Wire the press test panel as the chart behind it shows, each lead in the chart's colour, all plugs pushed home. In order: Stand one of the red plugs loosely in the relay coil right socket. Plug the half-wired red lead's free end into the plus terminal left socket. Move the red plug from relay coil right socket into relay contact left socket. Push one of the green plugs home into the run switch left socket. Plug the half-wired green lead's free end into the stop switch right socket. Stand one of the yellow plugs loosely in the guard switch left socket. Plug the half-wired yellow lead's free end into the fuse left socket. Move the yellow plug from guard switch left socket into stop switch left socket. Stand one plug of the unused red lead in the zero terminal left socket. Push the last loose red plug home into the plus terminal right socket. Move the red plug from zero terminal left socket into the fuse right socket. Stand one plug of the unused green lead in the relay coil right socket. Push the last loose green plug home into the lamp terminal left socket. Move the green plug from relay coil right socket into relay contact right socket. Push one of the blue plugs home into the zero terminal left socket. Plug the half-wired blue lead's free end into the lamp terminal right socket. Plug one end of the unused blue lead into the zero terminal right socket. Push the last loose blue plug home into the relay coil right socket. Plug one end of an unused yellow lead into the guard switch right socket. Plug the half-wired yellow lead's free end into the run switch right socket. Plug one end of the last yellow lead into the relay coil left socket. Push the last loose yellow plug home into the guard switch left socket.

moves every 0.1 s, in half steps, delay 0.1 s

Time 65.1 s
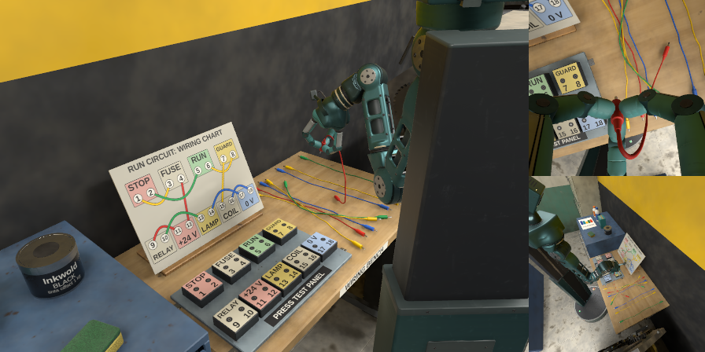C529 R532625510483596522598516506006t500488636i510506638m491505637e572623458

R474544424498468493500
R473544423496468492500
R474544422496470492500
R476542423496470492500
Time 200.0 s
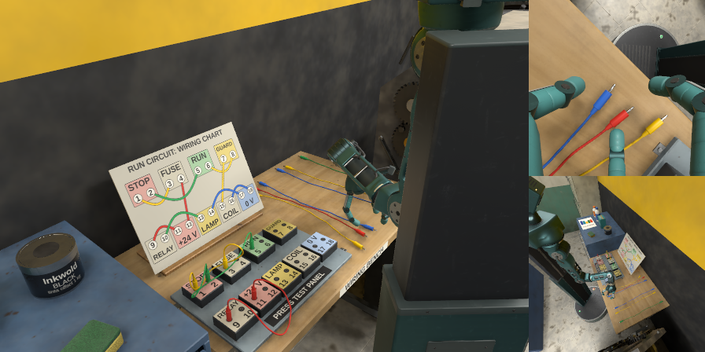C529 R574676504529594483451499413075t500454652i540523652m460523652e577626438

R514526509504500498500
R514510511
R517500511
R518498512
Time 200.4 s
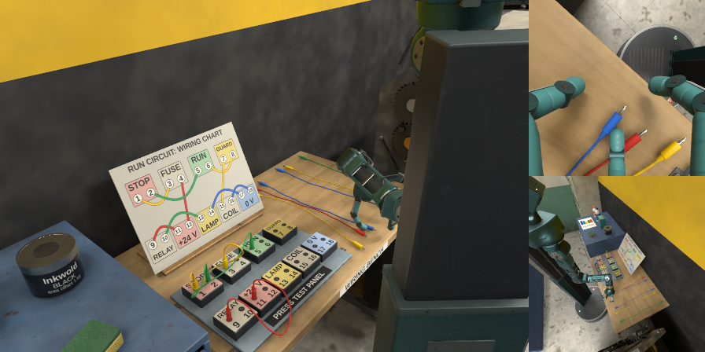C529 R577680505529595486451502413075t500454652i540523652m460523652e578626437

R518500512
R517498511t500503499i498499499m502499499
R505482507497500500500t500508492i493496491m507496491
R487468500494500501500t500511488i489494485m511494486
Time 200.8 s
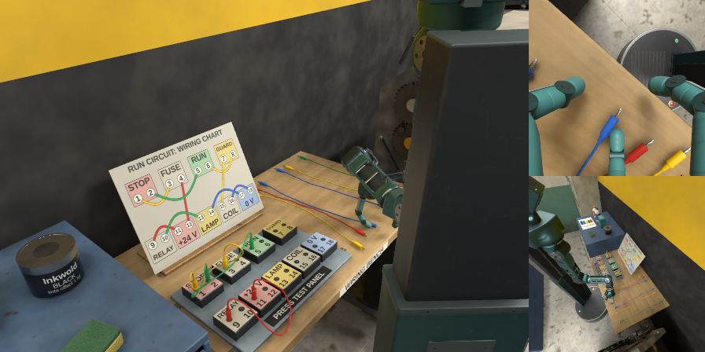C529 R581679508529595486451502413072t500456652i538522651m462522651e577626439

R459468490484498500500t500512487i490494487m510494487
R435476485474494500500t500510491i491495492m509495492
R420482484470494501500i491495498m509495497
R420488484470496501500t500503499i495497499m505497499
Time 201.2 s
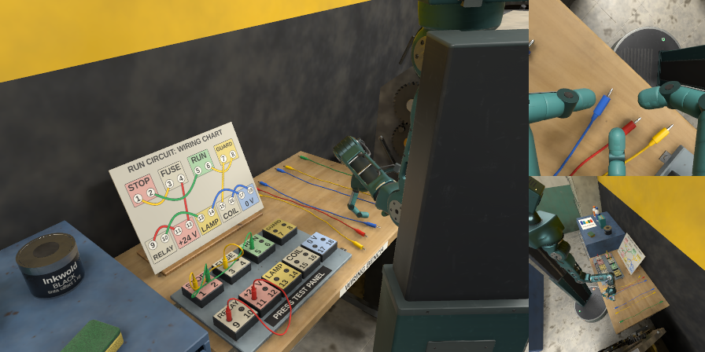C529 R571673505530592474453490412042t500471637i525515637m475515637e573625447

R435492488475496502500t500503500i495497500m505497500
R454494490482496503500t500505500i496498500m504498500
R477496494i499499500m501499500
R494498498497500500500t500507497i492496495m508496495
